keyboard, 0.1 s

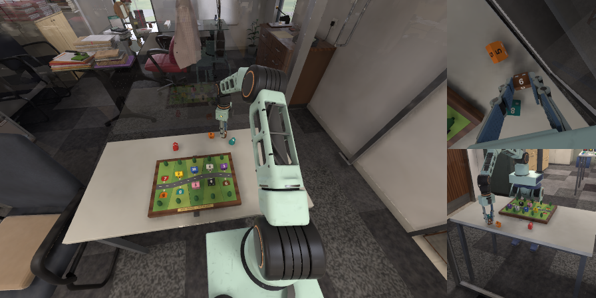R 0 651 674, -1 100 1, 31 0 95, 33. Base. Camera 1412, 0 77 64, 100 0 0

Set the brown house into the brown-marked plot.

> r5 x9
